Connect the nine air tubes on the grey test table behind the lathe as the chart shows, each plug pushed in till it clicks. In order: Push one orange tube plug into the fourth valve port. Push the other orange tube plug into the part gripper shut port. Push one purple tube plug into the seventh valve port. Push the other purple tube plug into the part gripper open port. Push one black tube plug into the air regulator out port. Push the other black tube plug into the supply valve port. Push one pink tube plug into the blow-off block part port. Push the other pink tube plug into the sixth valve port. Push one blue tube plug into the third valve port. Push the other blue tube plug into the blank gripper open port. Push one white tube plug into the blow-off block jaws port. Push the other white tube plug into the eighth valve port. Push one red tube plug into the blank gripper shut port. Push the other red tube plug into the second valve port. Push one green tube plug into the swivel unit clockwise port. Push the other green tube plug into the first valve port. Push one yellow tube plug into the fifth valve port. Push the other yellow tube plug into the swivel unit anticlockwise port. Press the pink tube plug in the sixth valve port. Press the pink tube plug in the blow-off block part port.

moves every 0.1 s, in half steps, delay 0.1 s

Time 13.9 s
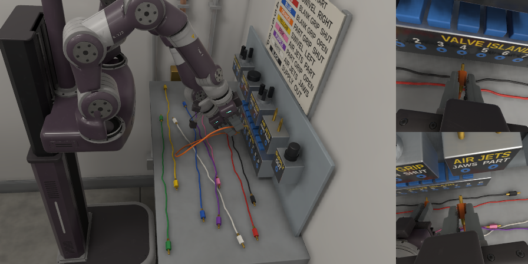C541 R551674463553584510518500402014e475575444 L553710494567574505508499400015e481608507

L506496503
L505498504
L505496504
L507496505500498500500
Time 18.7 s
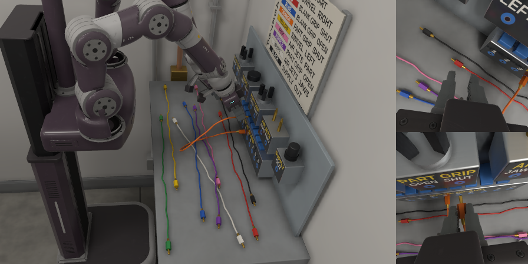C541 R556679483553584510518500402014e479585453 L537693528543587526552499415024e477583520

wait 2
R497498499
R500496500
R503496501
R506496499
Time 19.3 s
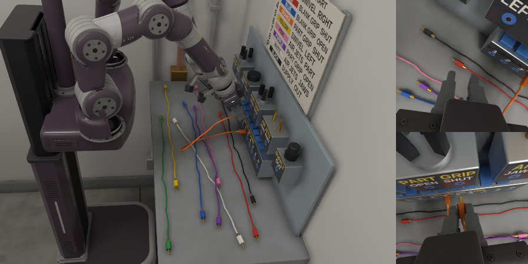C541 R556679483553584510518500402014e479585453 L536692529542587526552500415024e477583520

R506494499500502500500
R507494501
R507494501
R509494500
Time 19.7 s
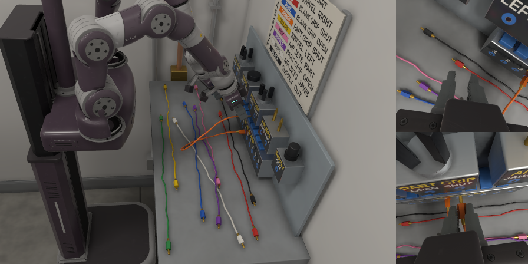C541 R558679483553584509517500401014e481585453 L536692529543587526552500415024e477583520

R509494500
R507498501
R507498501
R509496500
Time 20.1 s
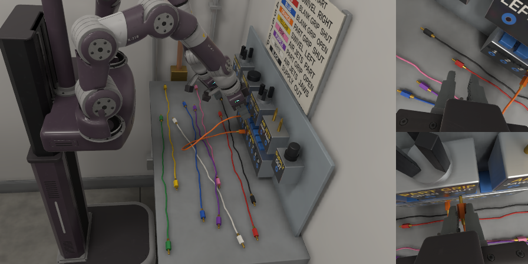C541 R560678483553584509517500401014e482585453 L536692529543587526552500415024e477583520

R510496502
R510498502
R510498502
R513496502
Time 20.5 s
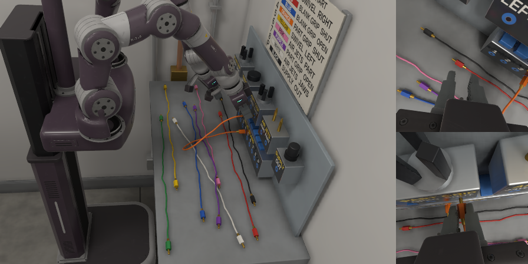C541 R562678483553585509517500401014e484585454 L536692529543587526552500415024e477582520

R517496502
R517496502
R517496502
R522496502
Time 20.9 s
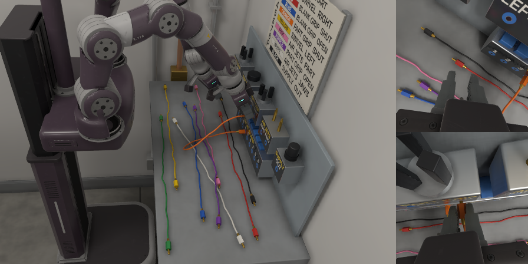C541 R563678483552585509517500401014e486585455 L536692529543587526552500415024e477583520

R526496502
R527496504502502495500
R527496504
R531496504
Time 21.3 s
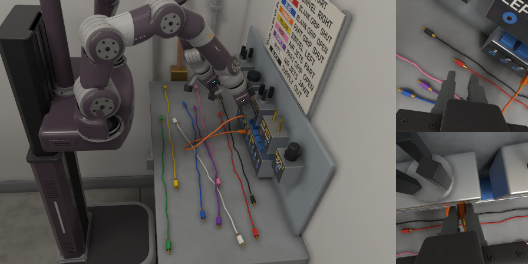C541 R564678483551585508516500401014e487585455 L536692529543587526552500415024e477583520

R504502500500500500500
hold
hold
hold
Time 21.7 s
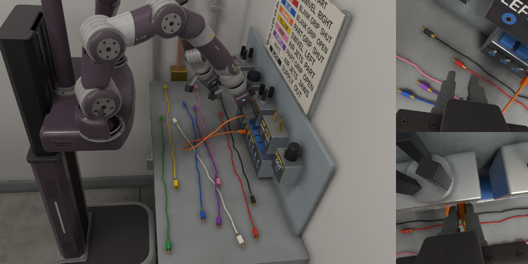C541 R564678483551586508516500401014e487585455 L536692529542587526552500415024e477583520

hold
hold
R502502499500500500510 L498502501499496503500
R499500498500500500506 L495506503497490504500
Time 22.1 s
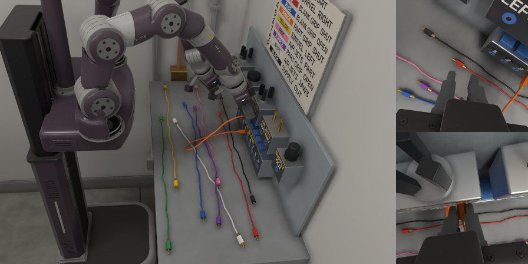C541 R564678483551586508516500401014e487585455 L536692529542587526553500415024e477583520

R496498497 L489510508495482507500
R492490498500500500503 L483512511492474511500
R484472495500502500500 L479512511492468511500
R476458488499506503500 L477514512493466508500
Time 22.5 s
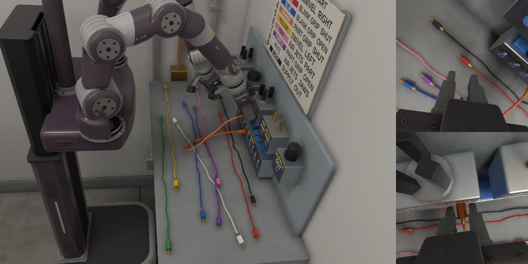C541 R564677483551586508516500401024e487585455 L534695530533590528565500424024e480582520

R471460475498516505500 L473516512495464507500
R471470463498524508500 L473518512494464506500
R475490450498530510500 L475516513497462504500
R480510438498536510500 L477516512498462501500
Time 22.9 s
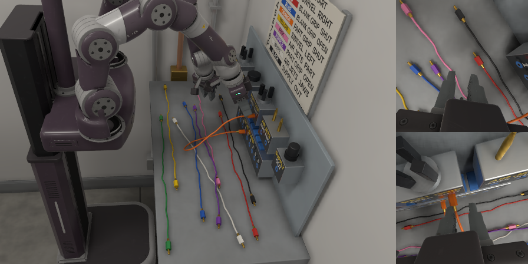C541 R558670477548588501504499400024e481579452 L529698533521593531582501443024e484583520

R482524432498538510500 L475516513502462499500
R481528431498538508500 L473516512504464498500
R481528431499538507500 L474514511505464497500
R479530432498540505500 L473514510508464498500
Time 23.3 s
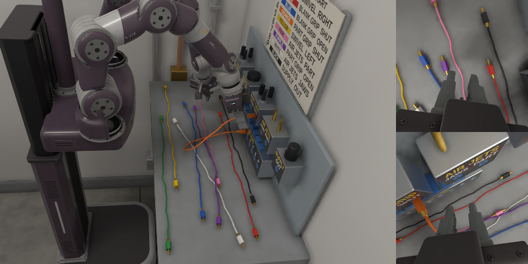C541 R555675464541591489477498403024e481580450 L524702536512592537594501467024e486586520

R480530433497540504500 L475514509512464498500
R480530433499538503500 L475514509514466497500
R480530433498538501500 L481514508517466498500
R480530433497538499500 L484516504520468499500
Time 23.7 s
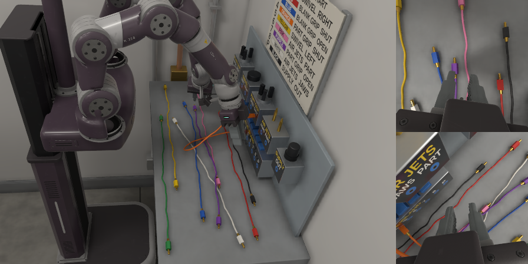C541 R551682450534592479451498413024e483583447 L519705538503588547600501492024e488591517

R478530434496538497500 L489522501518474500500
R479530436496538497500 L493524499515480499500
R479530436495538496500 L496522500511488499500
R479530436495538496500 L496518502506494499500
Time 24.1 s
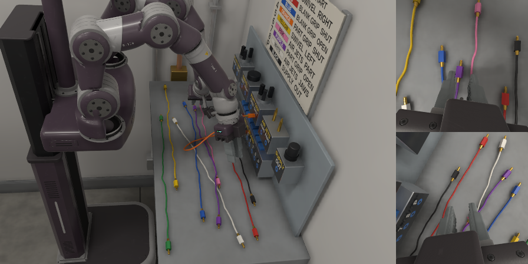C541 R548689436528591468429497429024e484587444 L518710538494582557599500511024e493599513

R479528439493538495500
R477528440490538494500
R480526441489536492500
R480526442489536492500
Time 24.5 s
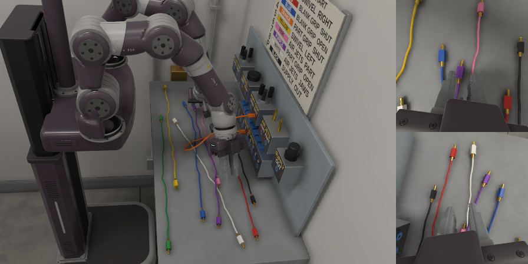C541 R544695423521588457413497451024e486592441 L518712538493581558599500512024e494602512

R480526442486536494500
R480526445484534495500
R481526447483532493500
R482528453482532492500
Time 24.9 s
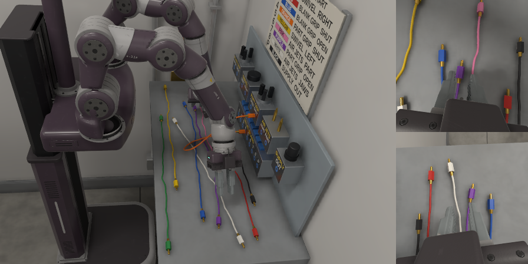C541 R540701411512583445403498475024e489599439 L518712538493581558599500512024e494602512

R486532465481528494500
R488534477484522495500
R493530490489514497500 L498500501
R496522497493506499500
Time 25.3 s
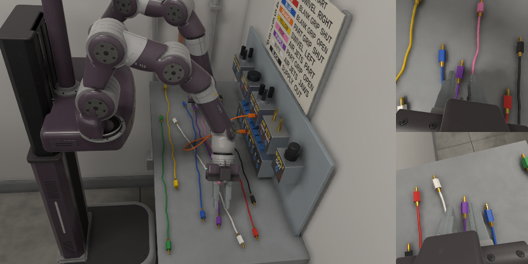C541 R538708404504575434400500494024e494608439 L518712538493581558599500512024e494602512

R498512501
hold
hold
hold
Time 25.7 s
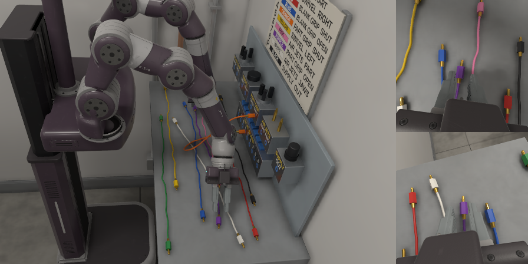C541 R538710404502574433400499496024e496612439 L518712538493581558599500512024e494602512

hold
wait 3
R498504496501502497500 L498506508
R498512492501504497500 L496514514
R496522488500504500500 L493524517500502500500
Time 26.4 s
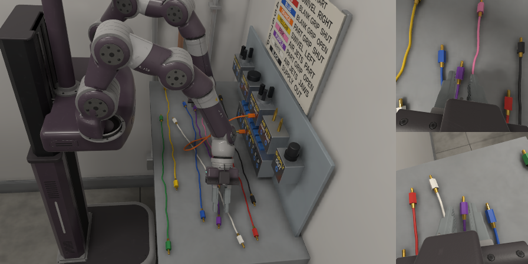C541 R538711403503574433400500496024e496612439 L518713539493581558599500512024e494602512

R496526488500504500500 L493528517
R498526492 L495528512
R499520498 L496524505
R498514501 L496516502
